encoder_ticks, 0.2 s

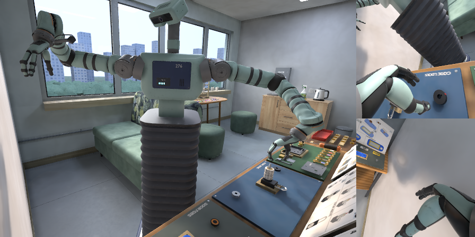R joints -22 93 47 118 117 -91 53, 358 -430 399, 0 0 -100, 100 0 0, 81, tips 13 -10 103, 18 89 104, 3 90 105. L joints -13 82 -16 87 148 -83 -90, 240 492 66, 1 -1 -100, 2 100 -1, 46, tips 13 -10 105, 20 -68 105, 5 -68 106. Torso joints 365. Base. Camera 989 58 421, -97 -2 -25, -3 100 4
1801,3108,2585,3395,3378,1015,2653,81,13,-10,103,18,89,104,3,90,105,1905,2984,1868,3036,3726,1099,1026,46,13,-10,105,20,-68,105,5,-68,106,365,0,0,2048

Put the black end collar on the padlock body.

1801,3111,2589,3392,3383,1011,2654,81,13,-10,103,18,89,104,3,90,105,1893,2978,1849,3013,3723,1120,990,46,13,-10,105,20,-69,105,5,-68,105,362,0,0,2048
